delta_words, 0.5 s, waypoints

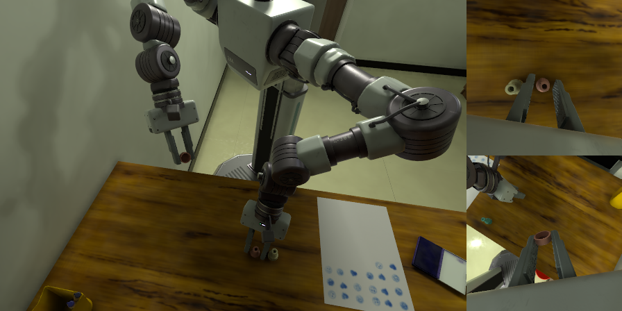R -109 463 373, 21 83 -52, -82 -13 -55, 25. L 67 653 220, -19 88 -43, -92 0 40, 33. Camera 671, 1 76 65, 100 -2 0

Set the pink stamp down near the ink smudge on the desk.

R close 8 L down 1 tipaway 0 close 33
